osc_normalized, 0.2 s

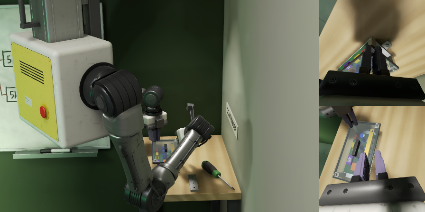R 491 44 112, 23 79 -56, 96 -28 0, 15. L 481 214 66, 0 1 -100, 100 -3 0, 8. Base. Camera -624 -1296 884, 56 75 -34, 80 -61 -2

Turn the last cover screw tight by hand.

[0.000, 0.000, 0.000, 0.000, 0.000, 0.000, 0.67, 0.001, -0.002, 0.000, -0.008, 0.010, -0.641, 1.00, 0.000, 0.000, 0.000]
